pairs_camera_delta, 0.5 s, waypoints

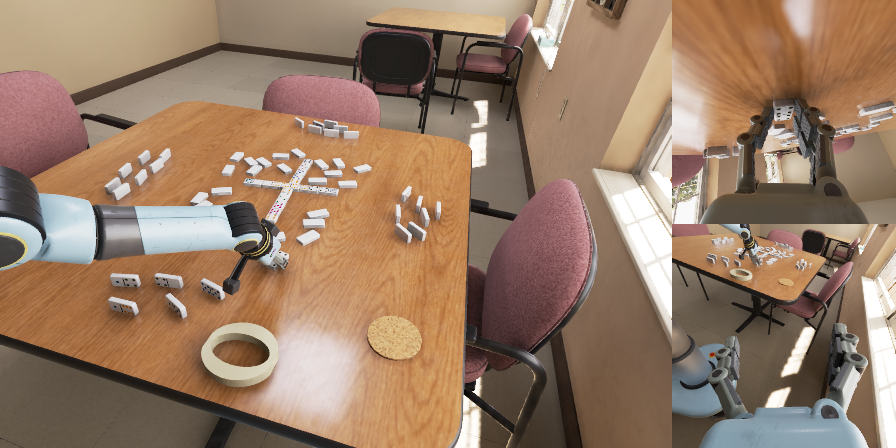R 154 420 106, -9 -32 94, 98 -21 2, 104. L -135 78 885, 11 32 94, -86 -45 25, 27. Camera 1345, 4 -82 -57

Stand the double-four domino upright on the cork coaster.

R: position x=+0 y=-1 z=+0 | L: position x=+27 y=-34 z=-47 rotation rx=-3.7 ry=+6.1 rz=-20.9 grip=-27
